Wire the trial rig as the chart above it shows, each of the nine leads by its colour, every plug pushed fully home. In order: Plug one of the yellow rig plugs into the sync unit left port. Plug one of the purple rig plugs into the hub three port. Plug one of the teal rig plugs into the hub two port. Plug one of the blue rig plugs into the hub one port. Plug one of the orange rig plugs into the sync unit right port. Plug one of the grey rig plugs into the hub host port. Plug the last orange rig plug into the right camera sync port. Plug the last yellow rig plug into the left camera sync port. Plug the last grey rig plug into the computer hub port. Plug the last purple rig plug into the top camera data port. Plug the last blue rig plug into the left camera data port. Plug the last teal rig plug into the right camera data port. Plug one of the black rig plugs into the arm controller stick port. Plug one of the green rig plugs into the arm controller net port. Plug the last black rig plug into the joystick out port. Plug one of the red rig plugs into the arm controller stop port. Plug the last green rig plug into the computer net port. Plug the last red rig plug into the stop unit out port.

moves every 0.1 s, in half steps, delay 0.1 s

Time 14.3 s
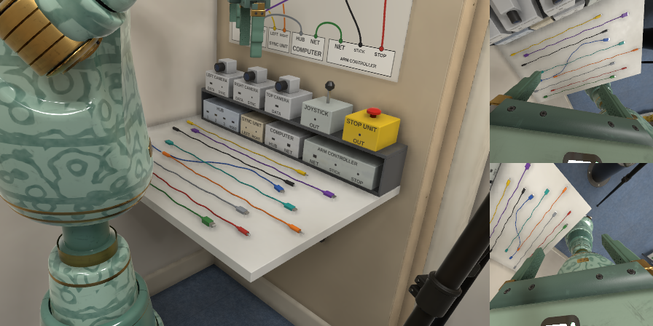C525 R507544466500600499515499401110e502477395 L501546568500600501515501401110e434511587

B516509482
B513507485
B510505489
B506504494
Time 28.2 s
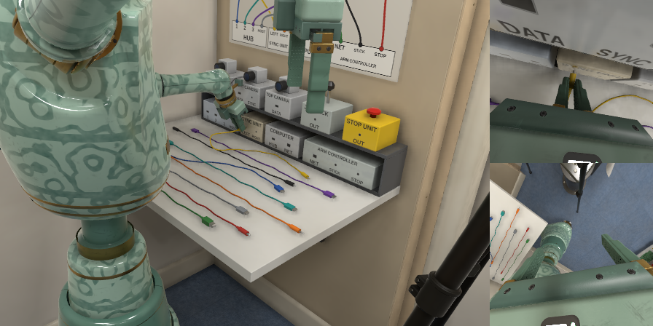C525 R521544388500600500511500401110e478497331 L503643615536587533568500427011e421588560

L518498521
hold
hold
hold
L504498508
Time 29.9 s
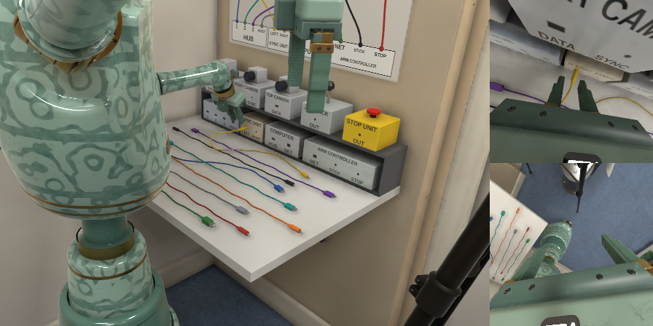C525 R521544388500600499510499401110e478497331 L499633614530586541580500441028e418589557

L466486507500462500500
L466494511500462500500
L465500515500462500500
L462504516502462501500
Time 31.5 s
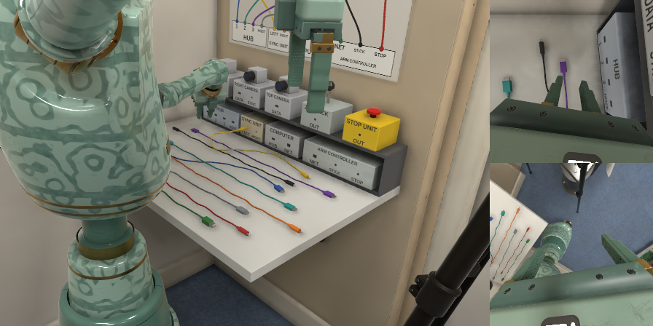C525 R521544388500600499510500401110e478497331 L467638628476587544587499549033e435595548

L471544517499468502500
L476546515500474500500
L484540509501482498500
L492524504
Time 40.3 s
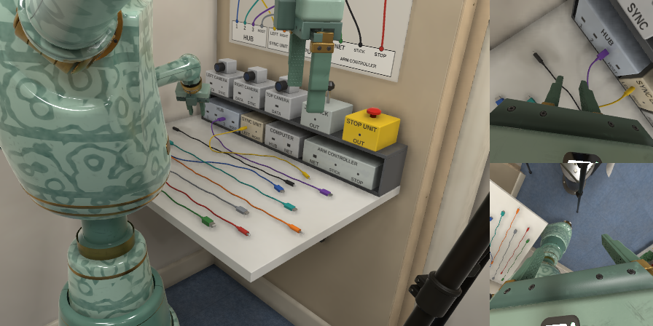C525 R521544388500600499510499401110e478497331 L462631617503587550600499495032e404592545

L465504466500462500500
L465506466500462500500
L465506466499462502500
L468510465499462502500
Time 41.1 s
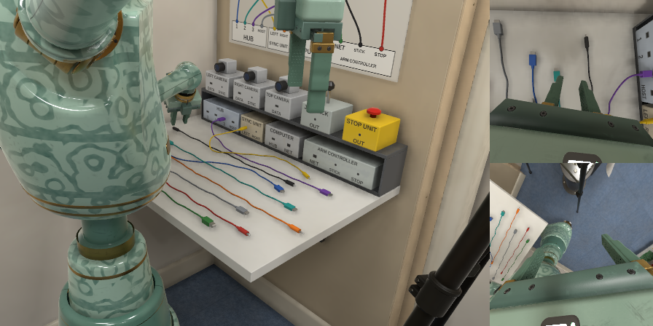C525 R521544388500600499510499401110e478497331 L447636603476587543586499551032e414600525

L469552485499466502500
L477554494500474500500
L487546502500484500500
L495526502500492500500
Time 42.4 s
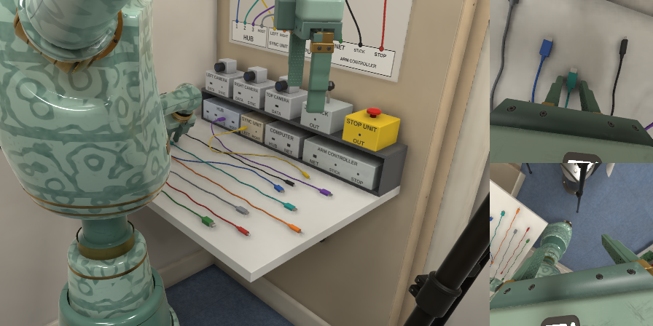C525 R521544388500600499510500401110e478497331 L441652602466587536573500569032e416600525

L500504500
hold
hold
L498502499500498500468
hold
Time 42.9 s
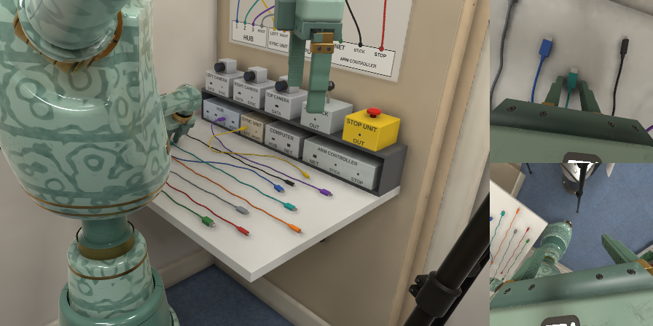C525 R521544388500600499510500401110e478497331 L441653602466587536573500569030e416600525

hold
hold
hold
hold
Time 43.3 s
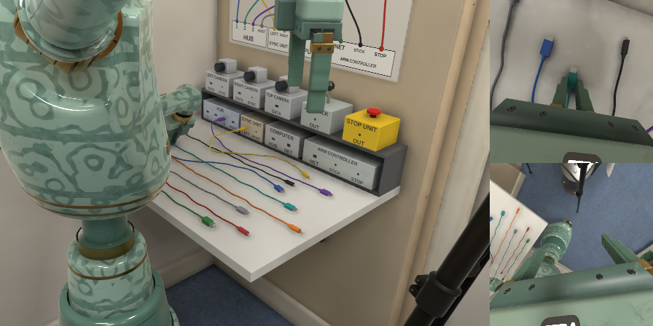C525 R521544388500600499510500401110e478497331 L441653602465586536572500569016e416600525

L501476503500510500500e487498502
L504448508498518499500e478496501
L507436515498526499500e476492508
L511440523500534500500
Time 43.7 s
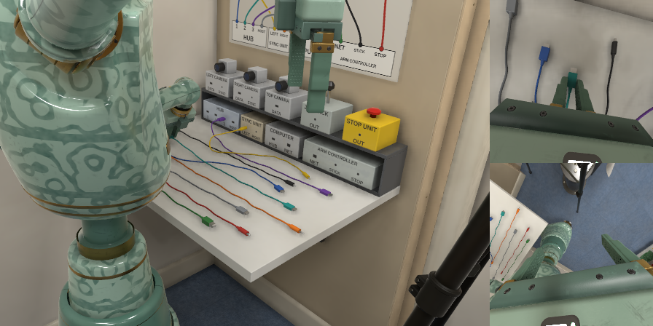C525 R521544388500600499510499401110e478497331 L442644604471587540580500559016e412599526

L515454531500538500500
L515468535500538500500
L518476540500538500500
L519480541501538498500
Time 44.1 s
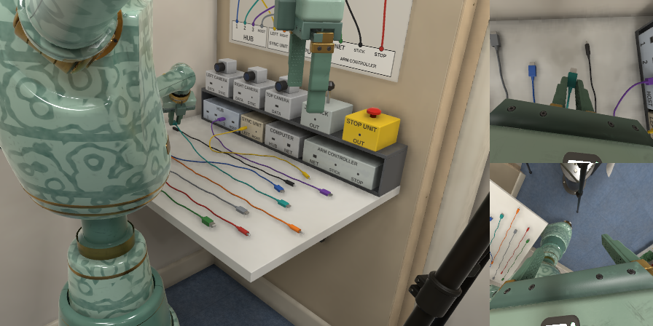C525 R521544388500600499510500401110e478497331 L446636611483587547594500534016e406596533

L519486543501538498500
L520488545500538500500e468470554
L519490547500536500500e472466556
L519492547498536499500
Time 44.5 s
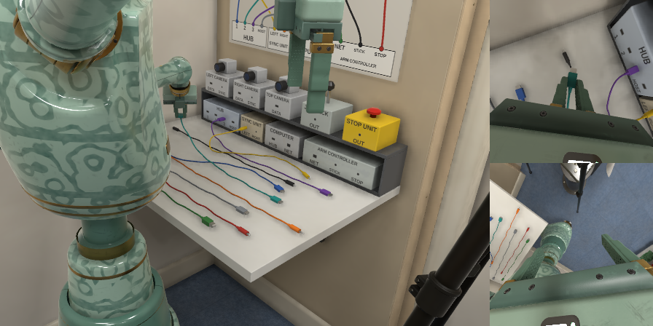C525 R521544388500600499510500401110e478497331 L450633621497587549600500506016e399590544

L522494546501538498500
L523496544501538498500
L522498540500538500500
L522500533500538500500
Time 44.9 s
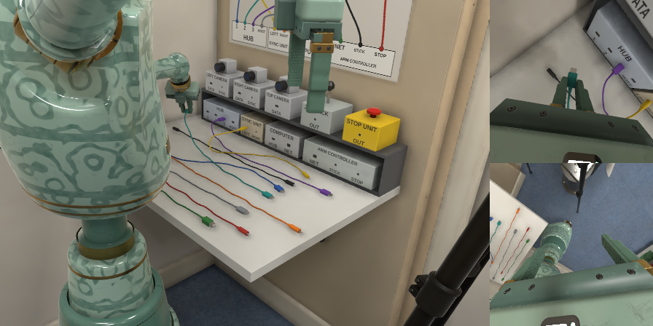C525 R521544388500600500510500401110e478497331 L455633631511587548597500477016e397583555

L524502528501538498500
L525506524501538498500
L527510520500538500500
L529514519500538500500
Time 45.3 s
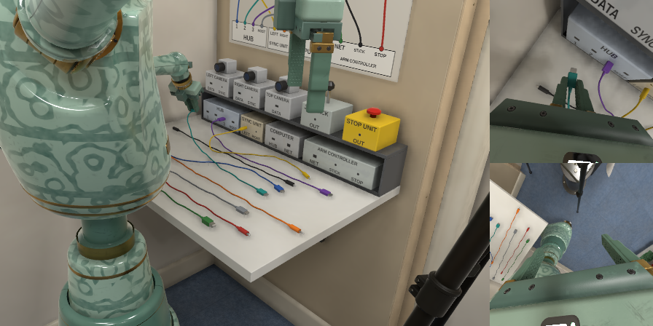C525 R521544388500600500510500401110e478497331 L461634637525587542586500450016e397577562

L533524520500536500500
L537530522501534498500
L533530520501528498500
L526528518502518501500
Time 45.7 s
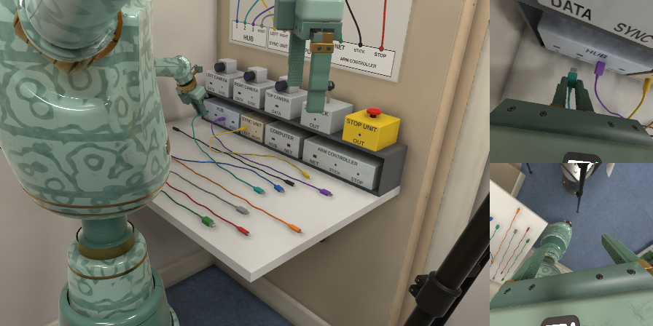C525 R521544388500600499510500401110e478497331 L469640641535587535571499429016e403575569

L519518513502508501500
L511504510
L504500506500500500500
hold
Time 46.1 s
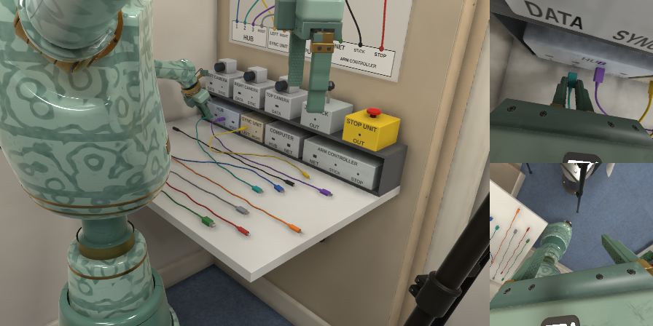C525 R521544388500600499510500401110e478497331 L471643644536587534568500427016e408575571

hold
hold
L506498502
L510496508
L509498510
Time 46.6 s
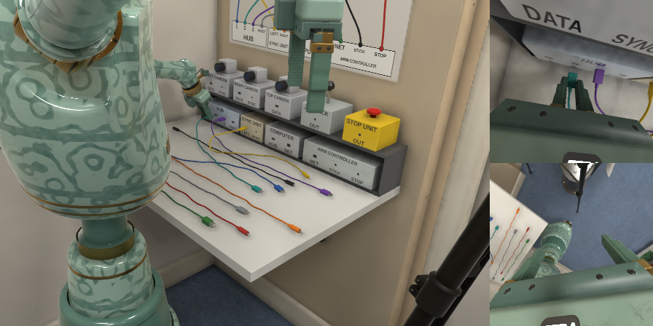C525 R521544388500600499510499401110e478497331 L473642645536587534568500427016e409575571

L509500510
L511498510
L509498510
L512498513
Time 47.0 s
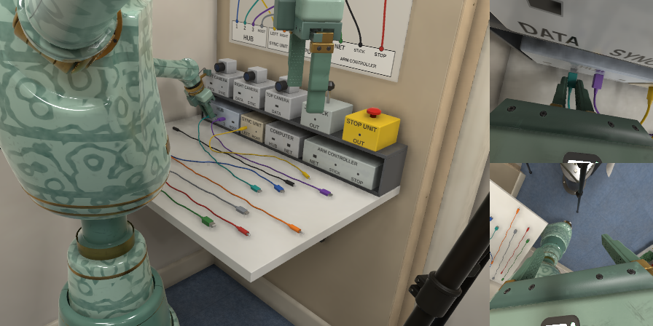C525 R521544388500600500511500401110e478497331 L474643646536587533568500427016e412574573

L514498515
L517498519
L519498519
hold
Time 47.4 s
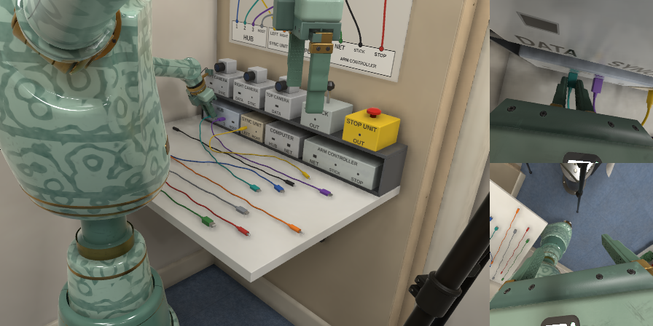C525 R521544388500600500511500401110e478497331 L475643647535588532568500427016e415574574

hold
hold
hold
L507498505
L500498500504500495516
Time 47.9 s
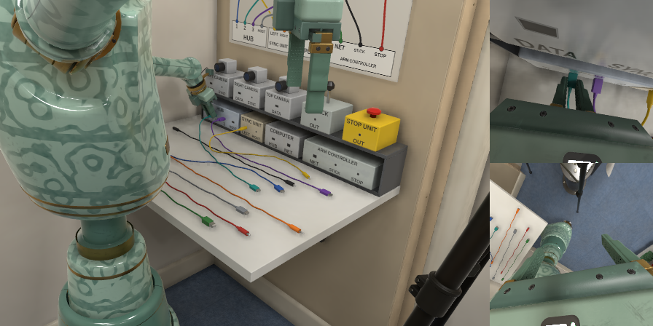C525 R521544388500600500510500401110e478497331 L475643647535588532568500427016e414574574

L499498497
L499498497
hold
L500498500500500500500
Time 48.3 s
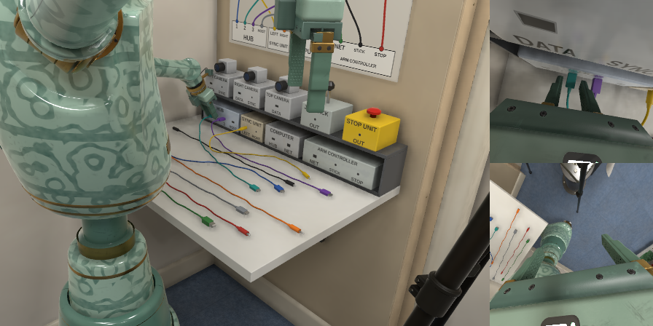C525 R521544388500600499510499401110e478497331 L475642647537587534568500426032e413574573

hold
hold
L498500499
hold
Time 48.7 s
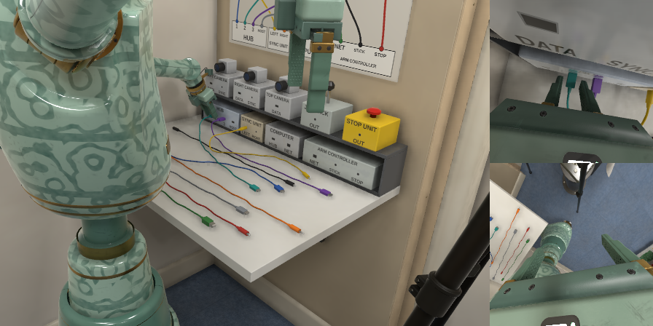C525 R521544388500600499510499401110e478497331 L475642647536587533568500426032e413574573

hold
hold
L491478490500492500500
L478456479500484500500
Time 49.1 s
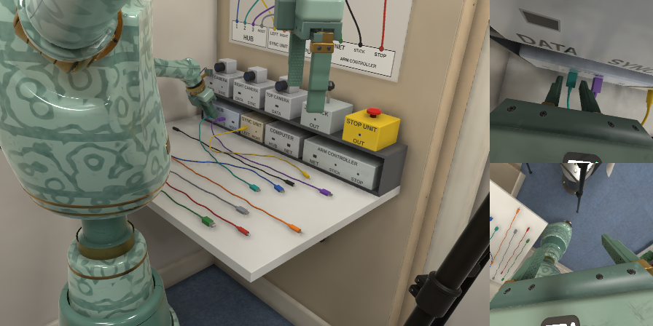C525 R521544388500600499510499401110e478497331 L474641646536587534570500428032e411574572

L466452469500476500500
L459460460498468499500
L458472457498464499500
L457484459500464500500
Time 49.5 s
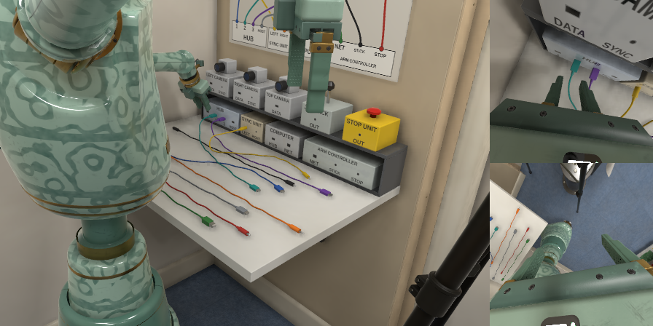C525 R521544388500600499510499401110e478497331 L466632638527587541584499445032e399574566

L455492459500464500500
L455498459500464500500
L456502457499464502500
L456502457499464502500
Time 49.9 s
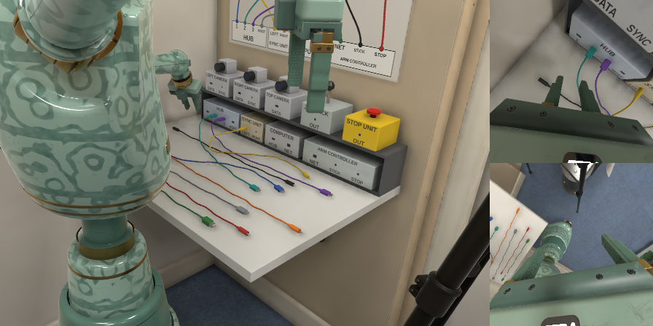C525 R521544388500600499510499401110e478497331 L457631629515587547595500470032e393579556

L454504456500464500500
L453506454500462500500
L453506454498462499500
L453506454498464499500
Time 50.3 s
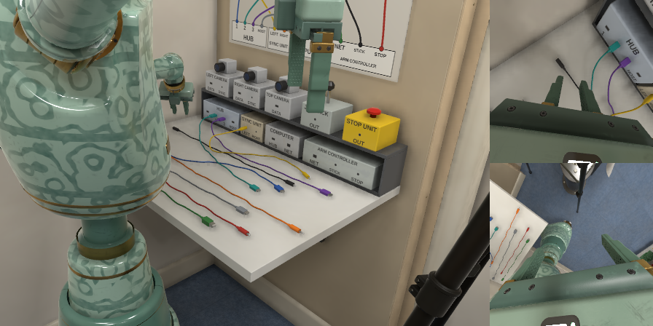C525 R521544388500600499510499401110e478497331 L446632619502587550600499498032e390585544

L453508454499464502500
L453510454499464502500
L455512454500464500500
L457514455500464500500
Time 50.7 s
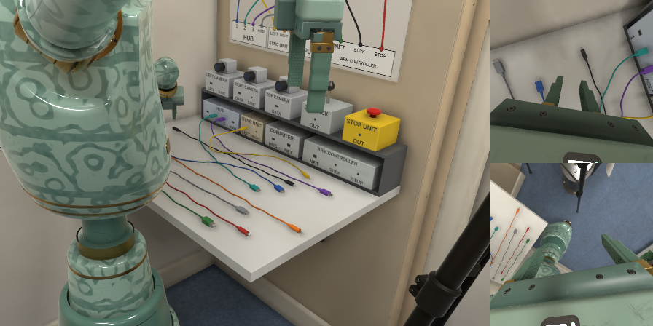C525 R521544388500600499510499401110e478497331 L436633609489587548597499524032e391589531

L456518457499462502500
L456526461499464502500
L459540471499466502500
L465552479500468500500
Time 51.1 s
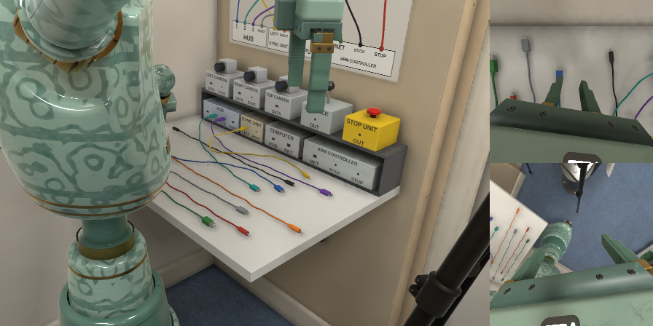C525 R521544388500600499510499401110e478497331 L427640601476587543587500550032e394593521

L475552491500476500500e512508491
L485542501499484502500e507504505
L493522502
L498506499500498500500
